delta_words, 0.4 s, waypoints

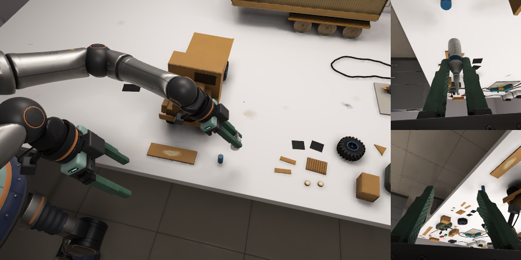R -158 533 290, 45 89 8, -18 0 98, 67. L 99 673 474, 61 79 -5, 7 1 100, 19. Camera 779, -2 80 60, 100 2 0

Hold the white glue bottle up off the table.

R right 17 down 40 away 43 tipaway 7 ccw 18 tipright 18 close 1 L left 65 up 12 away 3 cw 11 close 5
